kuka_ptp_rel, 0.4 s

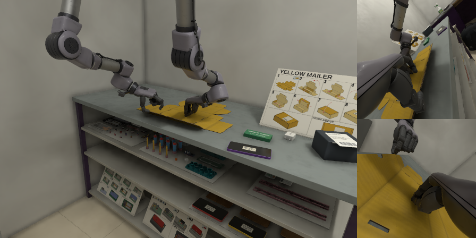R joints 11 -6 60 56 -72 -107, 405 -28 14, 9 36 -93, 3 93 37, 0, tips 15 51 119, 21 54 126, 5 52 125, -11 51 122, -29 52 110. L joints -29 -6 104 56 -53 -94, 270 82 48, 29 -25 -92, -45 82 -36, 33, tips 15 -13 111, 24 -79 113, 5 -43 74, -11 -40 66, -27 -38 59. Torso joints 647. Base. Camera -562 -643 406, 77 54 -34, 58 -81 3

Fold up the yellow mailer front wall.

R: PTP_REL {A1 -0.35, A2 -0.07, A3 0.37, A4 -0.09, A5 -0.06, A6 0.10}
R: SET_thumb({thumb_x -4.1, thumb_y -20.7, thumb_z 13.6})
R: SET_index({index_x 1.0, index_y 12.2, index_z 8.0})
R: SET_middle({middle_x 0.0, middle_y 7.1, middle_z 4.1})
L: PTP_REL {A1 9.95, A2 -1.12, A3 -2.27, A4 -11.31, A5 -11.14, A6 19.80}
L: GRIP(29.0)
